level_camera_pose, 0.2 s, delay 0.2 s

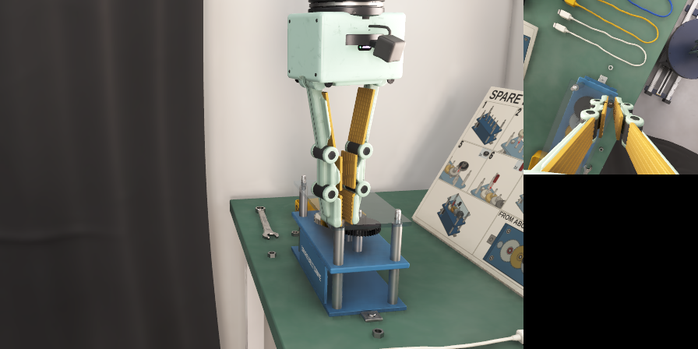R 101 219 680, 0 100 0, -90 0 -43, 13. Base. Camera 370, 0 25 97, 100 0 0
R525555420500600500410500457013 B500500500

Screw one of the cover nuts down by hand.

R525555420500600500409500457024
